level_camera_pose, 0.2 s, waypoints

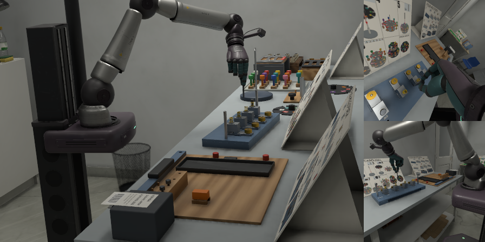R 197 383 1972, 0 100 -7, 3 -7 -100, 2, tips 15 34 124, 16 57 126, 6 45 62, -10 42 56, -22 41 51. Base. Camera 568, -2 25 97, 100 6 0
R549596743500600493503493400002t500500500i500500500m500500500r500500500l500500500 B500500500

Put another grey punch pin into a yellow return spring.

R551603748501600493509493401000t501513496i502485495l501500500
